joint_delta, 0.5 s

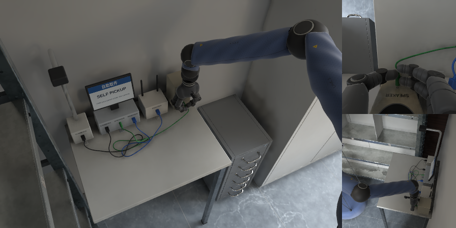R joints 93 30 -125 72 -56 10 54, 919 -306 48, 4 0 -100, 14 99 1, 0, tips 0 -13 160, 15 4 161, -15 11 160. Torso joints 871. Base. Camera 166 247 1166, 53 -33 -78, -51 -86 2

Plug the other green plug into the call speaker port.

R498494500485499506494500t500521486i500484489m500483491 B500500500
